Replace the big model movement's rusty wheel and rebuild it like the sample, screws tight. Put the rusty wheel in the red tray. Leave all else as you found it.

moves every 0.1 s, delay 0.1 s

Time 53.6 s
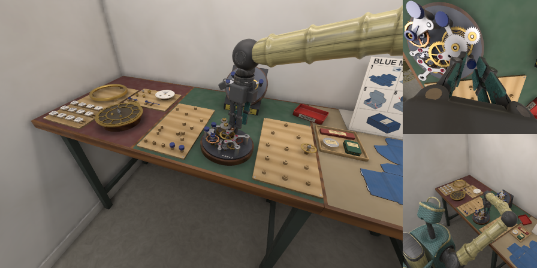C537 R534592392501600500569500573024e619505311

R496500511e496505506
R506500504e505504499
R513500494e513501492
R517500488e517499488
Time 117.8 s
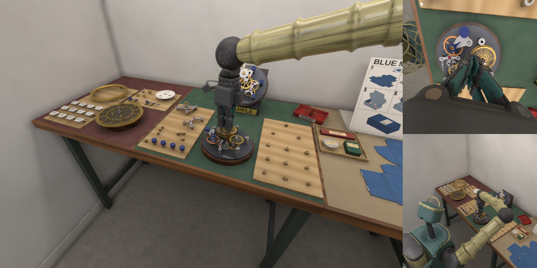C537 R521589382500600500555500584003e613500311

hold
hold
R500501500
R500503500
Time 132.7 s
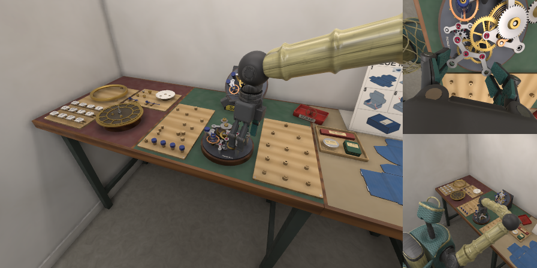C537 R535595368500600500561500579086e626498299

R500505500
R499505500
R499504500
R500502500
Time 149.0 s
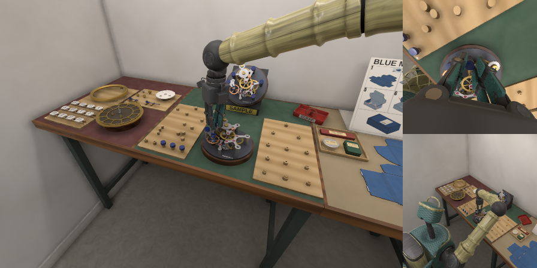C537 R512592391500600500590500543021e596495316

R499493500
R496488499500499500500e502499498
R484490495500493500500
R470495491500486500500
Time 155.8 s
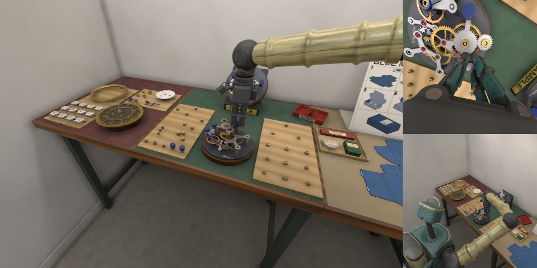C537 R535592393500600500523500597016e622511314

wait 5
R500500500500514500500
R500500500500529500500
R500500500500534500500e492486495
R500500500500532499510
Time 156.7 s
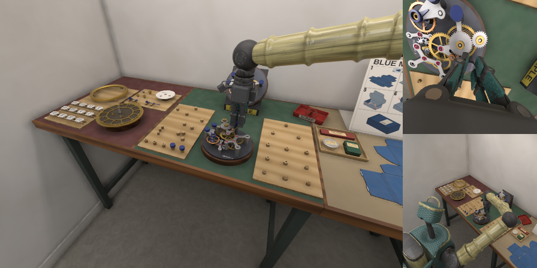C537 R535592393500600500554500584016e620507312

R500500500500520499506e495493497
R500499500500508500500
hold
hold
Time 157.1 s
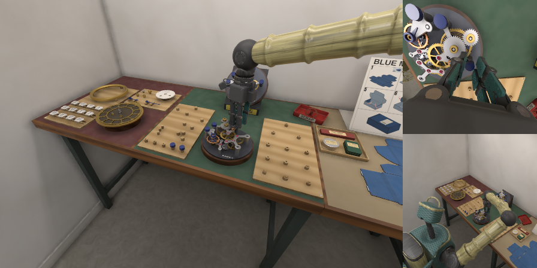C537 R535592393500600500569500573023e618505312

R501500502
R503500505
R498500508
R491500510
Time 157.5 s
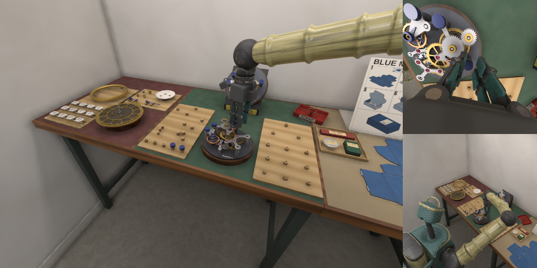C537 R535592394500600499569501573024e617505313

R488500507
R492499498
R501499488
R510499484e515498489
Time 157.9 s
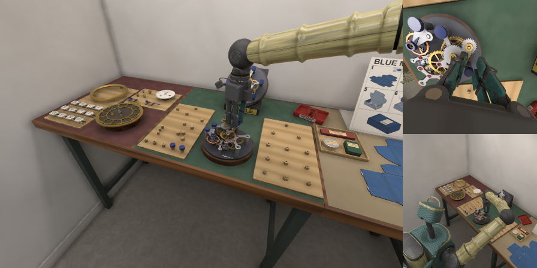C537 R532592394500600500569500573024e616504312

R513499482e518499487
R513499484500500500500e516499487
R511498492e511501492
R508498502
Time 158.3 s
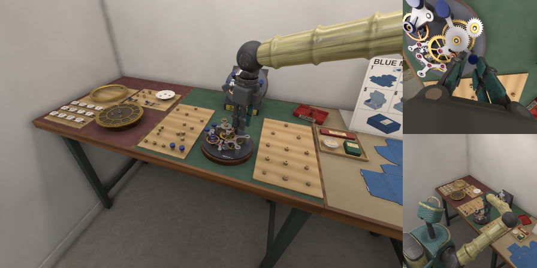C537 R538592389500600501569499573022e622504308

R499499511
R490501515
R486501518
R486501517
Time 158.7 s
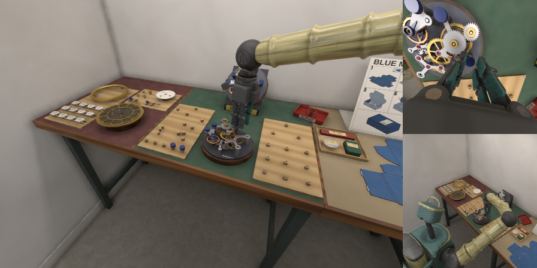C537 R535592394500600499568501573023e618505312

R488500507
R491500498
R500500489e506499495
R509500484
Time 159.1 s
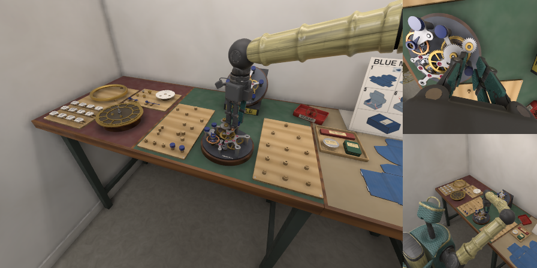C537 R532592394500600500568500573024e615504313

R514500482
R514499483
R511499492
R507499503
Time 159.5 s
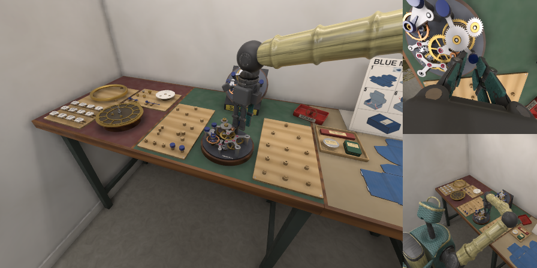C537 R538592389500600501568499573022e622503308

R498500511
R490500515e489505513
R486500518
R486500517
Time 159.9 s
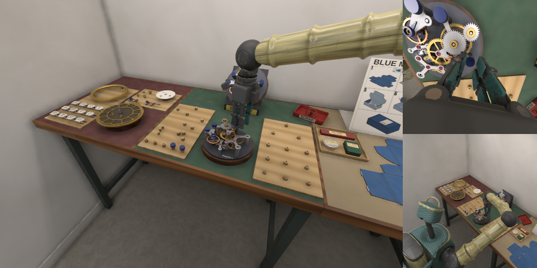C537 R536592393500600499568501573024e620505311

R488500507
R492500498
R501500489
R510499484
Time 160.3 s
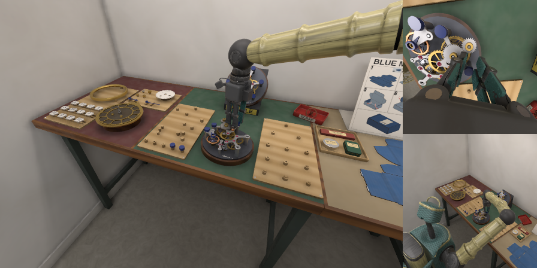C537 R532592394500600500568500573024e616504312

R513499482e518500487
R513499484
R511499492
R507499503
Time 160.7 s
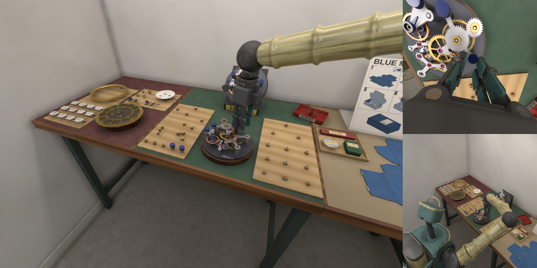C537 R538592389500600501569499573023e621504308

R498499511
R490501515
R487501518
R486500517e485504514
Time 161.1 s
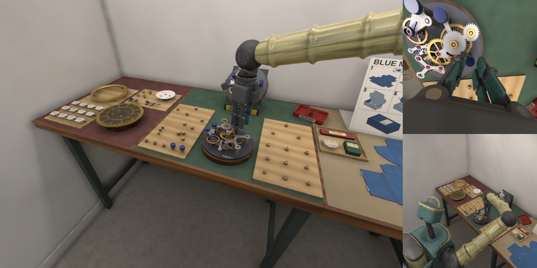C537 R536592393500600499568501573024e620505311

R488500507
R492500498
R501500489
R509499485
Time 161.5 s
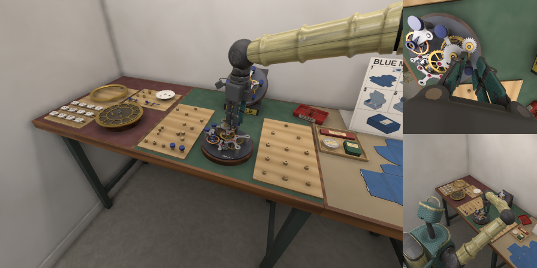C537 R532592394500600500568500573024e615505314

R513499482
R514499483
R511499492
R507499502e506506501
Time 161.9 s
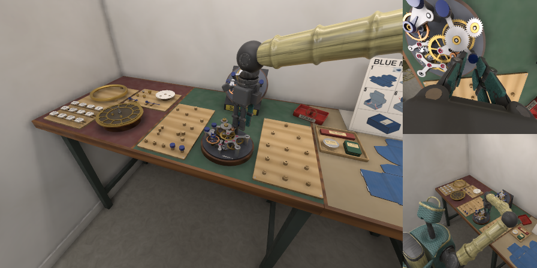C537 R538592389500600501569499573023e621503308

R499500511
R490501515
R486501518
R485501518
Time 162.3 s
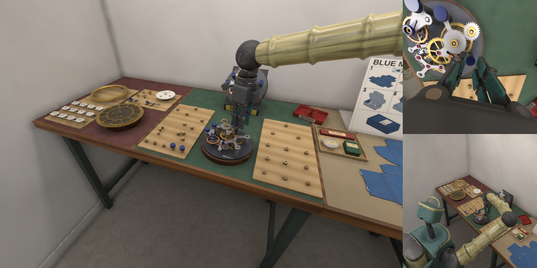C537 R535592394500600499568501573023e618505312

R487501508
R490500499
R500500490
R510499484e515499489
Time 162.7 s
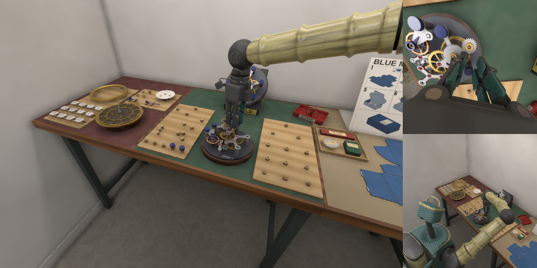C537 R532592394500600500568500573024e616504312

R514499480
R514499482
R513500491
R509499501
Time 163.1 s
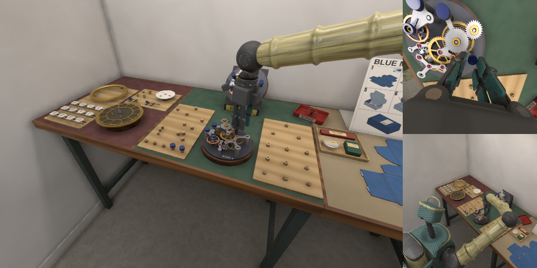C537 R538592389500600501568499573023e621504308

R499499510
R490500515
R485501519e485505515
R485501518
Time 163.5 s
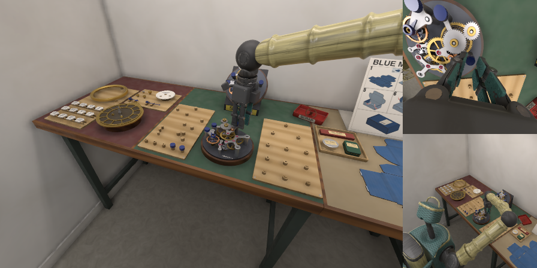C537 R535592394500600499568500573023e618505312

R487501508
R490500499
R499500492
R508500489501496500500
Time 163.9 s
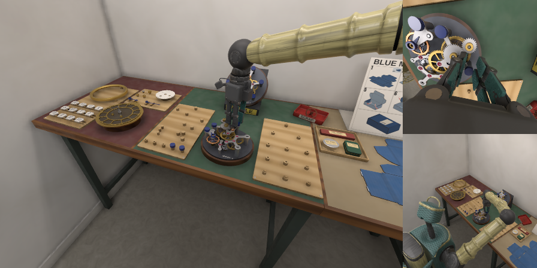C537 R532592394500600500568500573024e616504313

R509500492500477500500e516510497
R505500497499461500477e516519504
R502500501499471500500
R500500501499489500500
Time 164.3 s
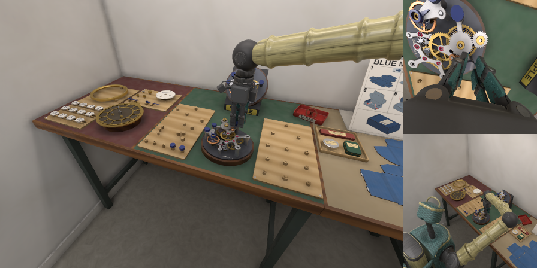C537 R535592393500600500538500593017e620508313

hold
R499500500500503500500
R500500500500522500500
R500500500500539500500e491485494
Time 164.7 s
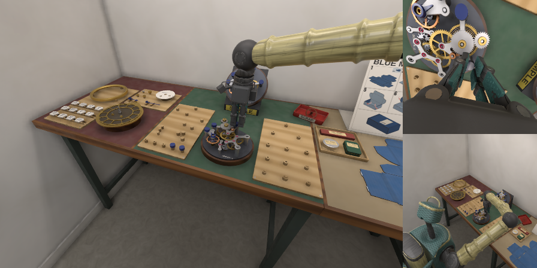C537 R534592393500600500545500589016e620508313

R500500500501530500500
R500500500500512500500
R500500500500503500500
hold
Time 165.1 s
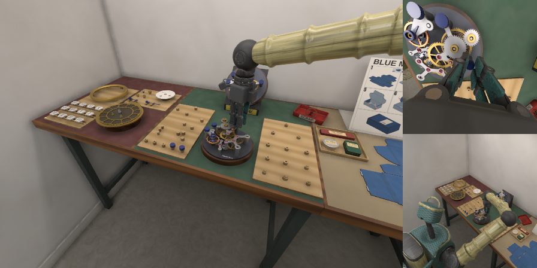C537 R535592393500600500567500574016e618505312

R500500500500504500500
R500500500500522499500e493491497
R500500500500538499500
R500500500500530499500
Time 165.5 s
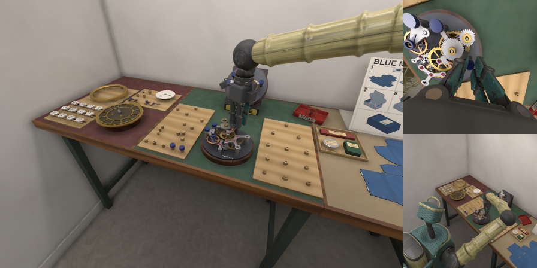C537 R535592393500600500581500558016e617503311

R500500500500513500510
R500500500500503500506
hold
hold
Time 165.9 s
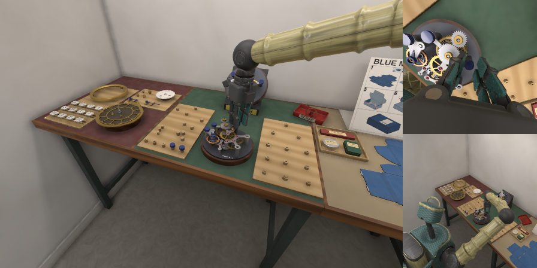C537 R535592393500600500591500542027e614500310

hold
hold
R500498500
R499493500
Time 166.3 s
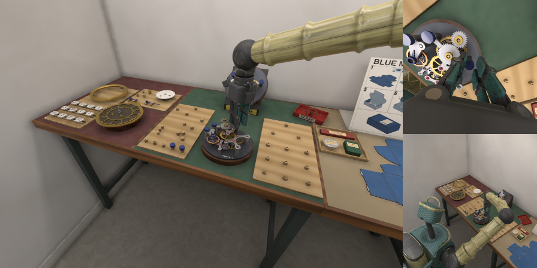C537 R535592393500600500591500542023e614499310

R496488499500499500500e501498498
R483489494500494500500e496498502
R469494490500488500500e487497506
R455498486500484500500e479498511
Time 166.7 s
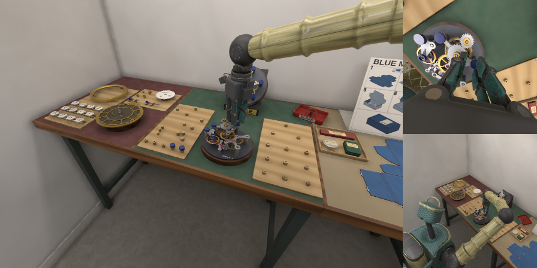C537 R530588391500600500588500548023e613499310

R446499484500482500500e474499514
R445500483500481500500e471499515
R444501483500480500500e470501516
R444500483500480501500e469502516
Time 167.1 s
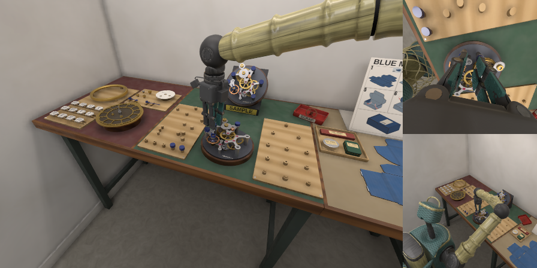C537 R504588383501600500569499573023e599498317

R445500483500480501500e468503515
R445501482500480501500e466504515
R448506483500481500500e466506516
R459516487500486500500
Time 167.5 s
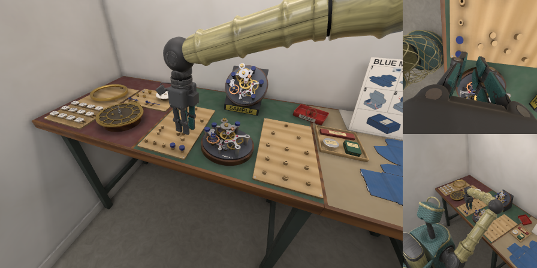C537 R480589375501600500544499590023e584499324

R474525492500491501500
R488525496
R497519499500499501500
R500509500
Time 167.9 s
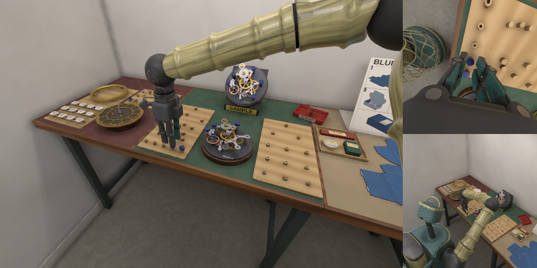C537 R473599373500600500536500593023e577503328

R500502500500500500500
hold
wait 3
R501500500
hold
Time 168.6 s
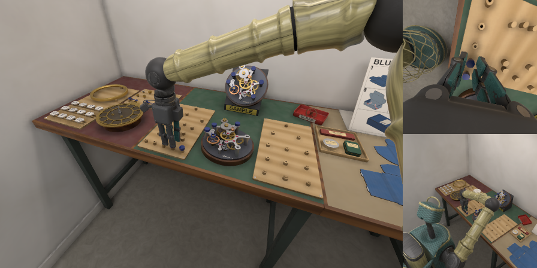C537 R473599373500600500536500593023e577503328

hold
hold
R501504500e502505503
R501508501
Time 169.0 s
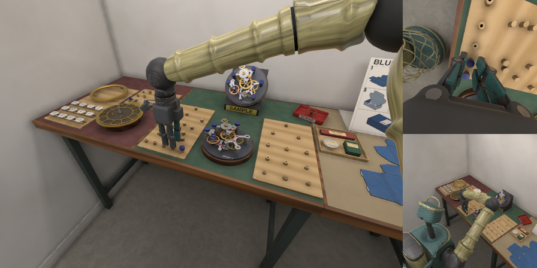C537 R473600373500600500536500593023e578504329

R500511501
R499510500
R500506499
R501502500500500500490
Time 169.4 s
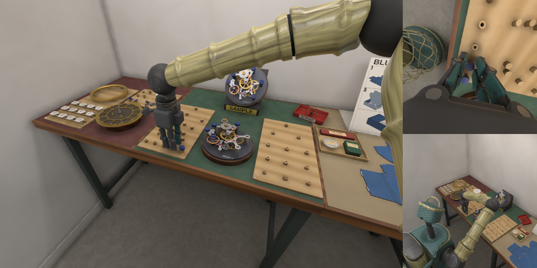C537 R473604374500600500536500593023e578505330

hold
hold
hold
R500498500
R500493500500500500494
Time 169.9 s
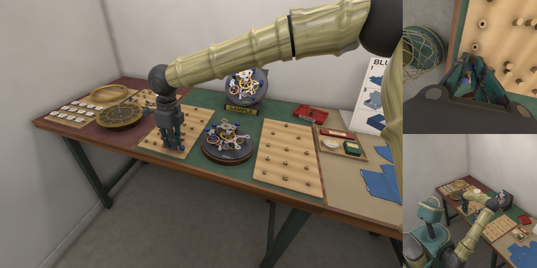C537 R473604374500600500536500593017e578505330

R500485500
R500474499e504492494
R503465499500499500500e508490491
R518465496500498500500e520488486
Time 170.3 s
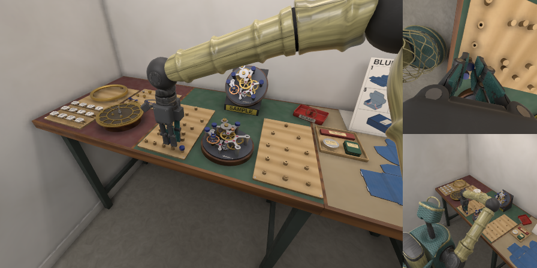C537 R474596373500600500536500593016e580502327

R535470492500496500500e535490482
R548482489499495500500e546495481
R554494488499494500500e550501481
R556501488499494500500e552504479
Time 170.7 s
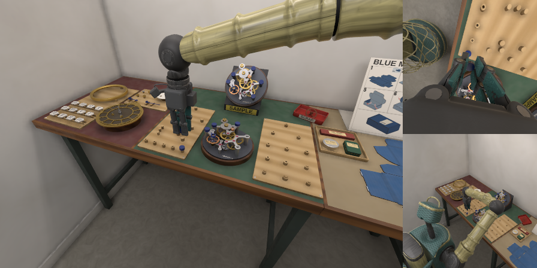C537 R490585370500600500530500595016e598499318

R556501487499494499500e551506478
R557500486500494499500e550507476
R555501487500494499500e549508474
R549501489499495500500e542509475
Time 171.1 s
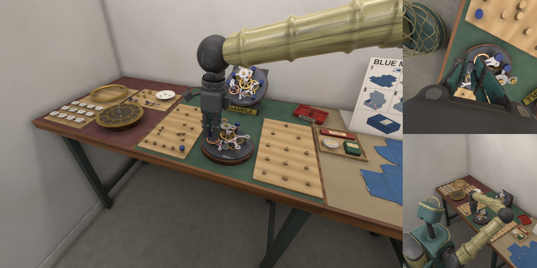C537 R511585365500600501523500597016e615501311

R540501491499496500500e533509479
R526505494499497499500e522508488
R513509497500498499500
R504507499
